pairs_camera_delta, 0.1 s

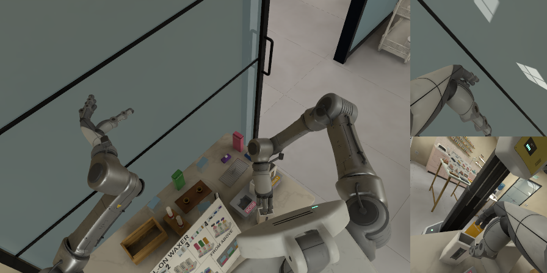R 242 271 1347, 7 78 62, -1 62 -78, 53, tips 13 17 134, 26 86 136, 6 86 136, -11 43 71. L -270 -88 954, 35 -74 58, 94 25 -25, 104, tips 9 10 133, 25 -112 135, 7 -113 135, -11 -113 131. Base. Camera 1438, -8 -57 -82

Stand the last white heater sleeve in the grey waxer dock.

R: position x=-2 y=+8 z=-5 rotation rx=-1.0 ry=-3.2 rz=-5.0 grip=+1 thumb thumb_x=-1 thumb_y=+0 thumb_z=+0 index index_x=+0 index_y=+0 index_z=+0 ring ring_x=+0 ring_y=+0 ring_z=+0 | L: position x=-1 y=+0 z=+0 rotation rx=+0.1 ry=+0.0 rz=+0.0
